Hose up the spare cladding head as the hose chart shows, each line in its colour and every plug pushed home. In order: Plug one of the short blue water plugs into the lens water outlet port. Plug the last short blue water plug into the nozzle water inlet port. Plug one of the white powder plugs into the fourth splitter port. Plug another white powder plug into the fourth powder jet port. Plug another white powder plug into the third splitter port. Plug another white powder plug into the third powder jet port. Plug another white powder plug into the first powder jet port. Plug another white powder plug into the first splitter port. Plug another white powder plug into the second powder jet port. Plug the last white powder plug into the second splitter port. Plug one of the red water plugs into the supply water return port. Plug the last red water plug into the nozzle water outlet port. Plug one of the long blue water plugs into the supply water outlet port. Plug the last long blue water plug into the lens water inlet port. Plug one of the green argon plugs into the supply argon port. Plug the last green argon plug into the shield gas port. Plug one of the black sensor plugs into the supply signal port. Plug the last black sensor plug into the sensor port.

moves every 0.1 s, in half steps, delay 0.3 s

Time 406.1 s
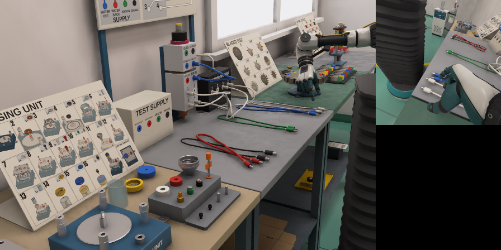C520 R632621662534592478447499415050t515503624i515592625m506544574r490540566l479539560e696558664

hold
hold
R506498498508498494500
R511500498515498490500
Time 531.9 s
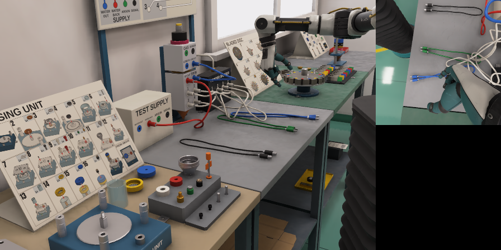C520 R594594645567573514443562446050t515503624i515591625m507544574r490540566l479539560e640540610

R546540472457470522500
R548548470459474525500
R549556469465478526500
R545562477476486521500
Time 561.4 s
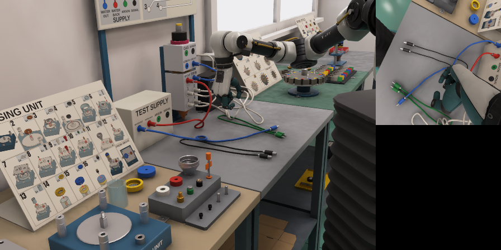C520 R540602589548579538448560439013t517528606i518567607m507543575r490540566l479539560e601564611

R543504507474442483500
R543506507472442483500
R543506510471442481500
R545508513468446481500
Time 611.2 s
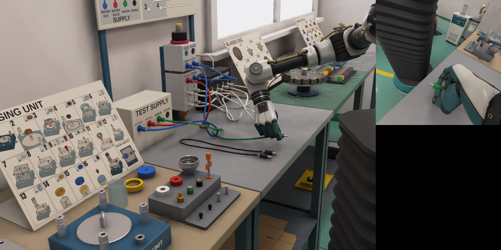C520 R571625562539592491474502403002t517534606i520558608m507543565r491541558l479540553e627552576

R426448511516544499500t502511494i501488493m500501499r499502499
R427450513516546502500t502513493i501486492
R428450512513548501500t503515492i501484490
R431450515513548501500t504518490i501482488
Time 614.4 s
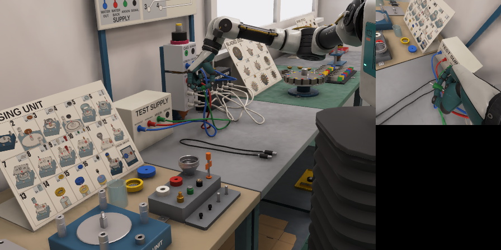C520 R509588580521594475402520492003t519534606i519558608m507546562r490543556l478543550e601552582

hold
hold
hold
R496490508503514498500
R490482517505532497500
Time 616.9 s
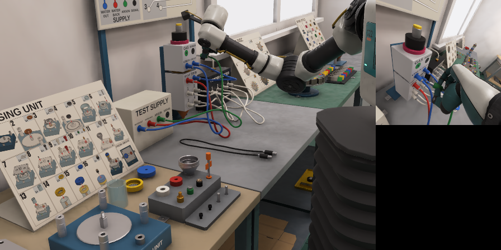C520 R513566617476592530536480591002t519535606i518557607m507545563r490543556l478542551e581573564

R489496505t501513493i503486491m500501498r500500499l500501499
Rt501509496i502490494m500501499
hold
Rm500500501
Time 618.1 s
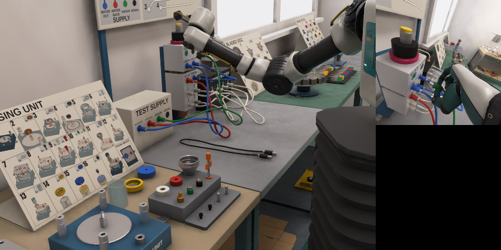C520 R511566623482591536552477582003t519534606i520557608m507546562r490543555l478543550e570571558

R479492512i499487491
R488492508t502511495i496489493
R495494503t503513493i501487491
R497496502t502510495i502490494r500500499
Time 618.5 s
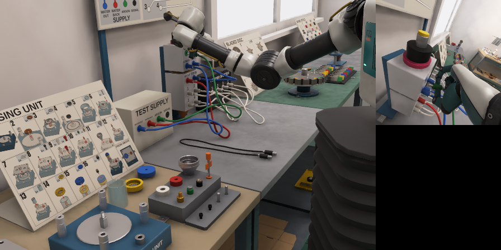C520 R503567628485593533550478584002t517534606i522557608m507546562r490543556l478542551e561566555

R497496499
R497494499
hold
Rt501511495i502489493
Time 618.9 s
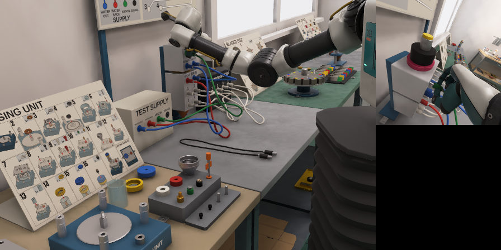C520 R502567629485593534550478583003t519534606i519557608m507546562r490543556l478542551e558563554

Rt501513493i503487491
Rt501516492i503485490
Rt502518490i504483488
R500496500t502520488i504481486
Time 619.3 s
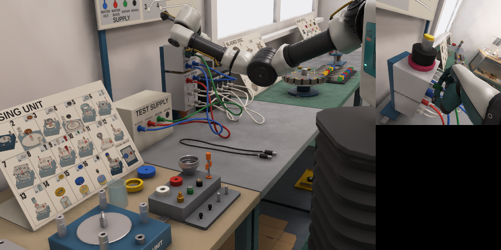C520 R501566629485593534550478584003t519534606i518557608m507546562r490543555l478542551e558563554

R497496502t503522486i505479484
R496494501t503520489i504481486
R497494499t504521487i505479484
Rt503521487
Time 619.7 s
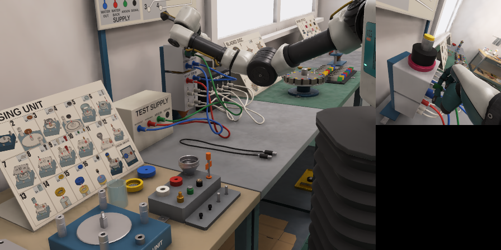C520 R501566629485593534550478583002t518534606i519557607m507546562r490543555l478542551e558563554

hold
hold
R497494499501504502500
R496492501501506502500
R493492500500506500500
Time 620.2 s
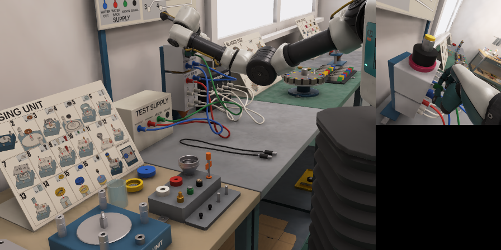C520 R501566630485593534550478583002t518534605i518557607m507546562r490543555l478542551e557562553

R491494501501506502500
R489494502502508503500
R488496503502510503500
R486496504501510502500
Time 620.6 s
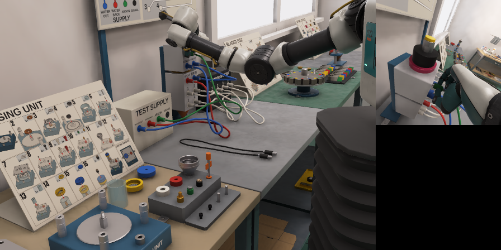C520 R500566630486593535553478582002t517535606i518557608m507546562r490543555l478542551e555561553

R484496506501508502500
R486496504501506502500
R488496503501504502500
hold
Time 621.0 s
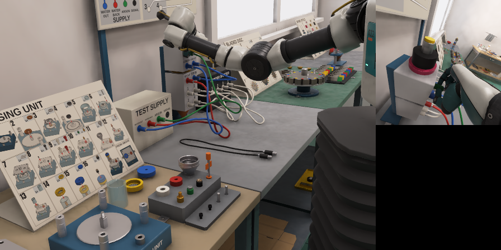C520 R499566630487592537559478577002t516535606i518557608m507546562r490543555l478542551e552557551

R489498502
hold
hold
R497498499499490498500t503511494i502488493
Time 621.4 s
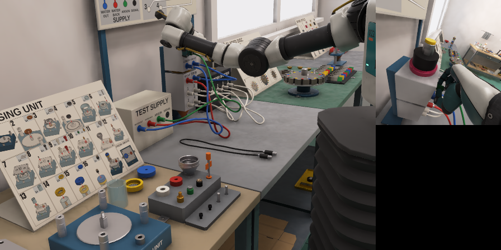C520 R498566631488592538562478575002t514535605i518558608m507546562r490543555l478542551e550554550

R503498498498482497500t501500500i500499500
R508498497497482495500t500498500i500502500
R508498497498486497500t499496500i500503500
R505492497500502500500t499492501i499508499m500499503r500499502l500500501
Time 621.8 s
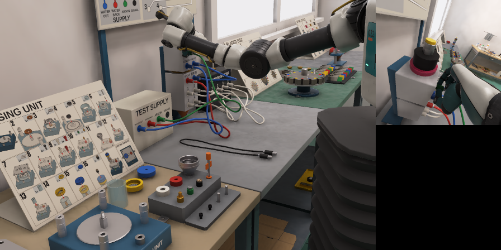C520 R498566631486592537558478578002t515535606i518558608m507546562r490543555l478542551e551556551

R502486496501512502500t500491501i499509499m500498507r500498506l501497503
R507474488498502501500t502494501i499505500m500498507r500499504l501499504
R517464482498486497500t502500500m500499507r500497504l501498504
R537454473495478496500i500499500m500500505r500499505l501500505
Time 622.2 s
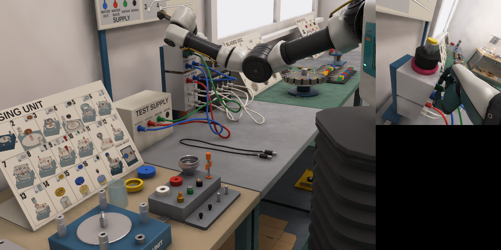C520 R499565631486592536555478580012t515528606i518564608m507545564r490542557l477541551e554559552

R546452464489474495500t500495500i499507500
R544460468488460489500t498486507i498517510m500500502r500501503
R534474475486444483500t499483514i498520517r500500502l500500501
R526482478487438477500t501483515l500500501
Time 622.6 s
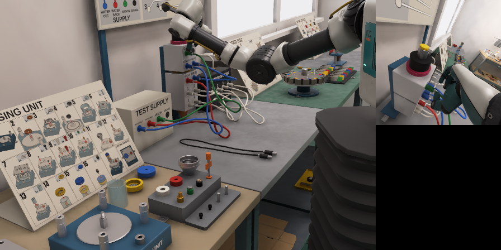C520 R504558626484594531546479586015t517526607i517567608m507543573r490540563l479539557e557561555

R525486476491436472500t500490510i500505506
R524490472493436468500t501495504i500503502
R523492470493436468500i500502501
R521496467494436466500t500499500
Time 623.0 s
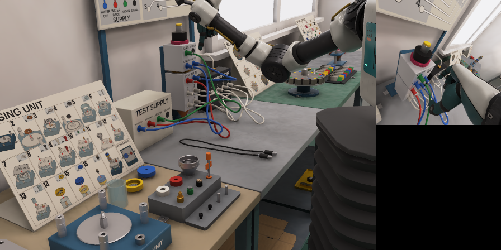C520 R510553621488598517505484599046t516505622i515589624m507543574r490540566l479539559e571563565

R522502464495438465500t498499500
R522510461493438464500
R523514458490440463500
R522520457488440465500
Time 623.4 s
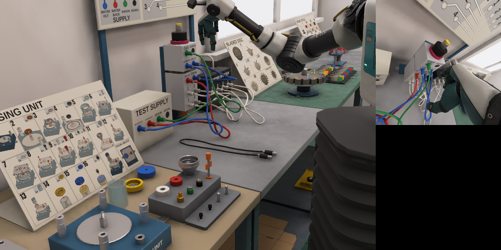C520 R516553614508599512455493589050t516503624i515591625m507543574r490540566l479539559e584558575

R520528455485442464500
R521534452482440466500
R518540452479440468500
R521542452478442471500
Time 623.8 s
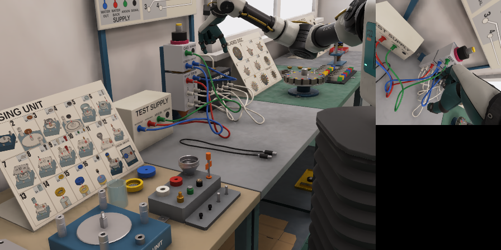C520 R522558605529595514421516559050t515502624i515591626m507543574r490540566l479539559e596549582

R522546449475442473500
R524546450473440477500
R524548450469442480500
R528550448467444483500
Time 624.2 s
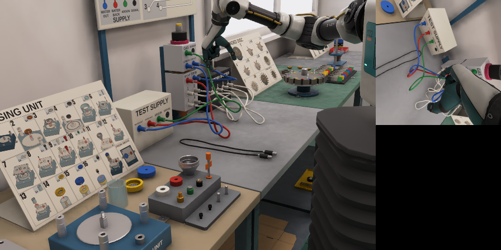C520 R527568595545588517411542516050t515502624i515591626m507543574r490540566l479539559e602543585

R528554445465444487500
R531554446464446490500
R533556444461450495500
R536560442457456497500
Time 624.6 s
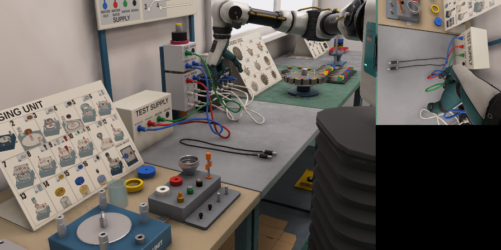C520 R533579584550585519422553466050t515502624i515591626m507543574r490540566l479539559e606537586

R539560443460460501500
R540564442457464505500
R540566442458470509500
R543572442459478511500
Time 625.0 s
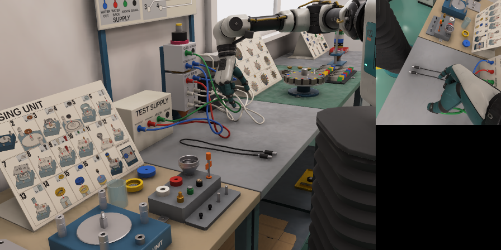C520 R541593571547587511445539427050t515502624i515591626m507543574r490540566l479539559e608531587

R544574447465484512500
R540574459473490511500
R533570471484496506500
R520554484
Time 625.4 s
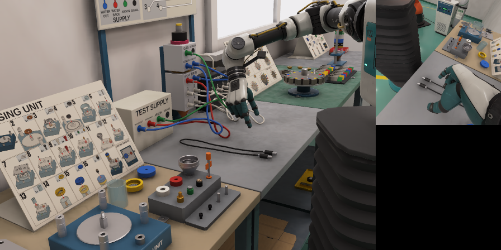C520 R549607560542591495459514410050t515502624i515591626m507543574r490540566l479539559e609531587

R512536492
R505516497
hold
hold
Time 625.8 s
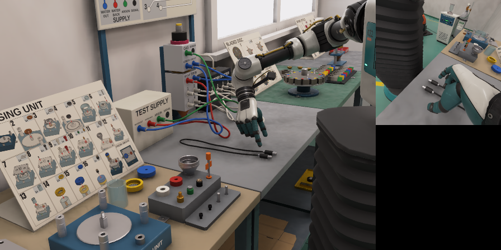C520 R555622553538591485463500407050t515502624i515591626m507543574r490540566l479539559e615545585

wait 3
R500496500
hold
hold
R499498498
hold
R507502503
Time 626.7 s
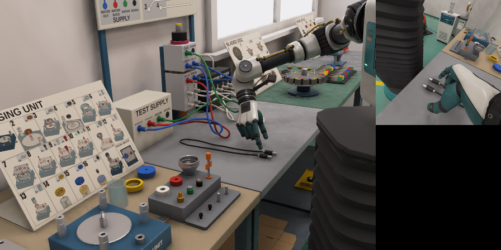C520 R556624553538591485463500407050t515502624i515591626m507543574r490540566l479539559e616548584

R519508511501504502500
R527514515
R527514515500504500500
R519514511500504500500
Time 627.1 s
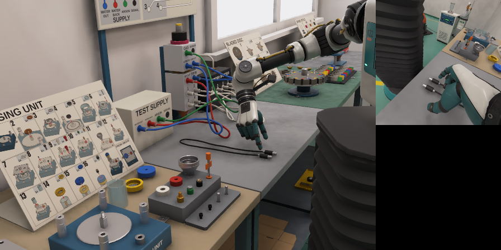C520 R556625554538591485463500407050t515502624i515591626m507543574r490540566l479539559e616548584

R509514506
R502514499
R501510497
R499504496
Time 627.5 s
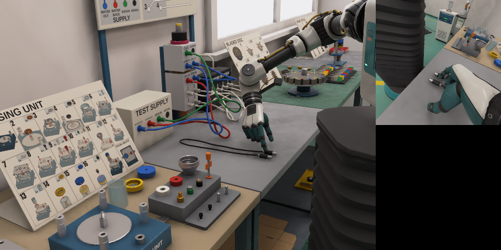C520 R561628557537591484460500408050t515502624i515591626m507543574r490540566l479539559e615539586

R498502494
R496498486
R492496477
R488498467
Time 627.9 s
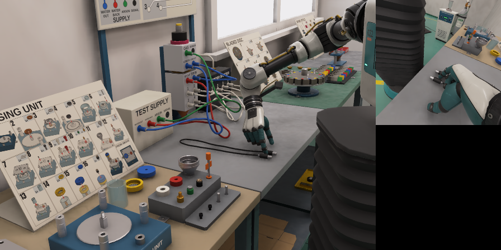C520 R562631557537592484460500408050t515502624i515591626m507543574r490540566l479539559e617545585

R485498464
R489496473
R497496492
R502496503
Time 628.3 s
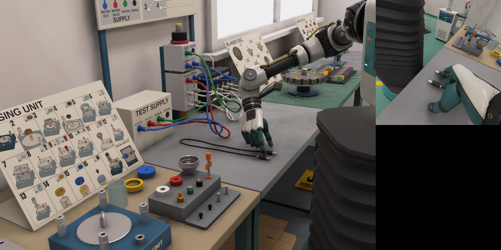C520 R560632553537591484460500408050t515502624i515591626m507543574r490540566l479539559e619550583

hold
hold
hold
Rt501505496i500493491
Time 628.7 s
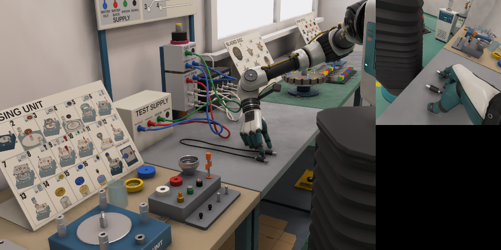C520 R559631550537592484460500408050t515502624i515591626m507543574r490540566l479539559e619553582

Rt502511489i501489484
Rt501512483i501489483
Rt500510486i501491490
Rt500510492i501490497
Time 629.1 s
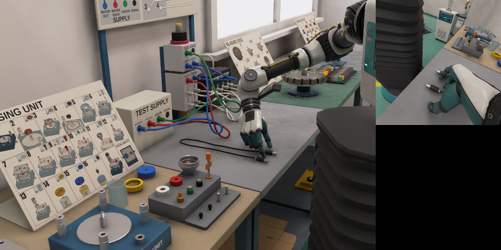C520 R559631550537592484460500408043t515506622i515585621m507543574r490540566l479539559e619553582

Rt501510498
Rt501504499
Ri500496500
Rt500499500
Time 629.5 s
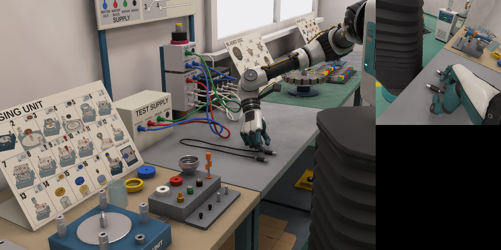C520 R559631550537592484460500408022t516521607i517572607m507543574r490540566l479539559e619553582

Rt500502500i500498500
Rt500504500
Rt500501499i500498499
Rt500504499i501494498m500500498r500500498l500500498
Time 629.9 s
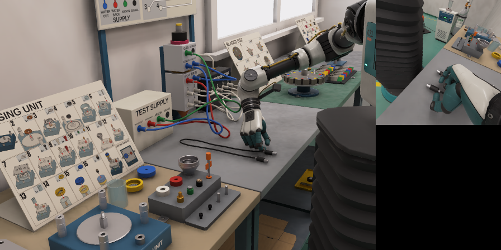C520 R559631550537592484460500408017t517523606i517567608m507543574r490540566l479539559e619553582

Rt500501500i500499500m499500500r499500500l500499500
R502502499500504500500t500504499i500497499m500500499r500500498l500500499
R504510499500512500500t500500501i499504501m500500501r500500501l500500501
R506514498500514500500
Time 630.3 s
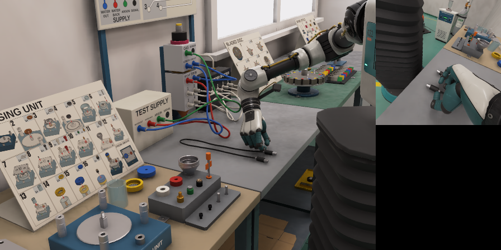C520 R559631550537592484460500408011t517527606i518563606m507543573r490540565l479539559e619553582

R508516497
R507516496
R504514495
R502508496
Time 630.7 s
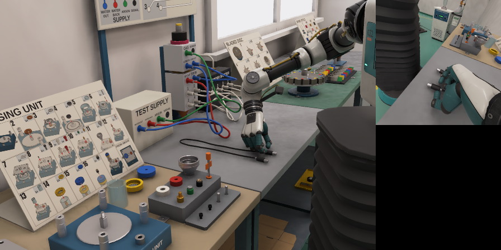C520 R560634550536591481454500411012t517528606i517566607m506543574r490540566l478539559e620551583

hold
R502500499t500499500
hold
hold
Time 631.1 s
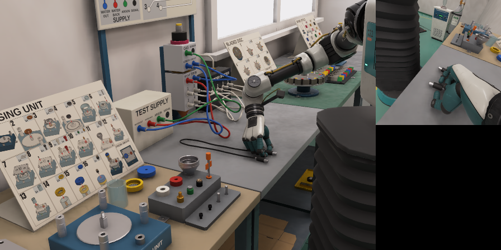C520 R560637550536592481454500411012t517528606i517567607m506543574r490540566l478539559e621555581

R500498500t500504501i500496501
R500496500
Ri501495500
R501496497t500502500i501495500
Rt500502500i501495500
Rt500498500i500495500
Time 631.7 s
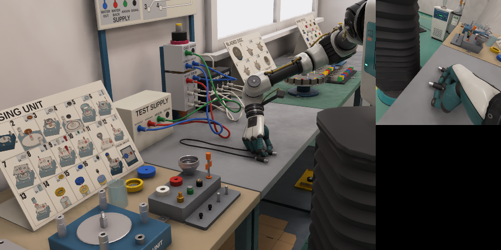C520 R560637550536592481454500411008t518531607i518564608m506543574r490540566l478539559e621555581

Rt500498499i500499499
Rt501508496i501492495m500500499r500500499l501500499
Rt502519491i503485490m500500497r500500497l501500497
Rt503523487i505480486
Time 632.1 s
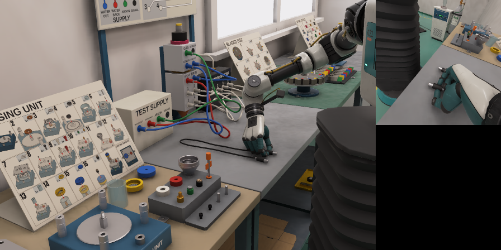C520 R560637550536591481454500411005t517532607i518559608m506543574r490540566l478539559e621554581

Rt503521488i504481487m500500497r500500497l501500497
R500494500t503522487i504479486m500500497r500500497l501500498
R497476502m500500497l500500498
R489456502503502501500m500500497r500500497l500500498
